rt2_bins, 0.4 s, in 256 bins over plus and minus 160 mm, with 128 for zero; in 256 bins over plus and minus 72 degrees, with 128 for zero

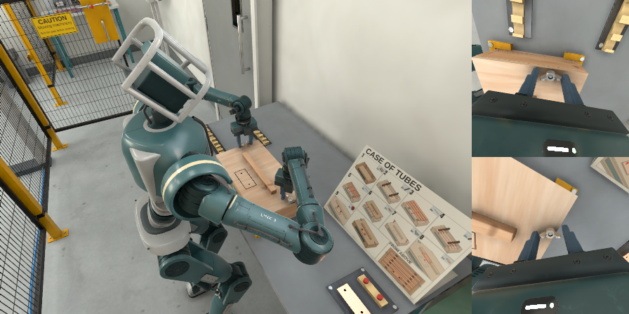R 385 -164 109, 0 0 -100, 62 -78 0, 46. L 386 216 108, 0 1 -100, 100 -8 0, 46. Base. Camera -36 -741 941, 27 70 -66, 90 -42 -8

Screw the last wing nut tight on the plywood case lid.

0 128 127 128 128 128 210 235 128 128 128 128 127 211 235 128 128 128
